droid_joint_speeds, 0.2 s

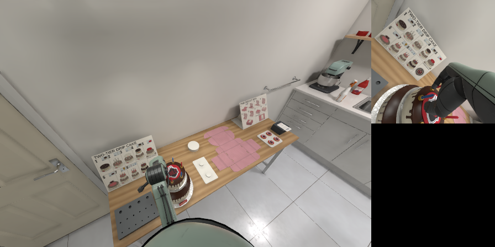R joints -36 -2 127 -9 -86 -13, 462 244 1072, 17 -20 -97, 75 66 0, 24, tips 20 26 149, 20 86 150, 8 52 90, -13 49 80. Torso joints 829. Base. Head 13 42. Camera 111 19 1816, 72 17 -67, 22 -97 0

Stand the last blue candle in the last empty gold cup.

[0.00, 0.12, 0.16, 0.00, -0.28, -0.04, 0.80, 0.000, 0.000, 0.000, 0.000, 0.000, 0.000, 0.000, 0.000, 0.000, 0.000, 0.000, 0.000, 0.000, 0.000, 0.000, 0.00, 0.00, 0.00]
